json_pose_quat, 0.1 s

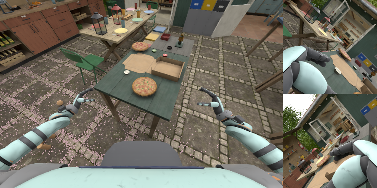R 366 -311 217, 45 89 2, 89 -45 7, 81, tips 13 -10 103, 18 89 104, 3 90 105. L 426 306 149, 45 -89 -3, -89 -45 8, 81, tips 13 10 103, 18 -89 104, 3 -89 105. Base. Camera 85 -3 621, 59 0 -81, 0 -100 0
{"right": {"position": [0.366, -0.311, 0.217], "rotation": [0.352, -0.582, -0.389, -0.621], "gripper": 0.081, "thumb": [0.013, -0.010, 0.103], "index": [0.018, 0.089, 0.104], "middle": [0.003, 0.090, 0.105]}, "left": {"position": [0.426, 0.306, 0.149], "rotation": [0.388, 0.625, -0.351, 0.579], "gripper": 0.081, "thumb": [0.013, 0.010, 0.103], "index": [0.018, -0.089, 0.104], "middle": [0.003, -0.089, 0.105]}, "base": [0.000, 0.000, 0.000]}

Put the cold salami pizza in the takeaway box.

{"right": {"position": [0.367, -0.310, 0.217], "rotation": [0.352, -0.583, -0.389, -0.621]}, "left": {"position": [0.426, 0.307, 0.149], "rotation": [0.389, 0.625, -0.351, 0.579]}, "base": [0.012, 0.043, -0.037]}
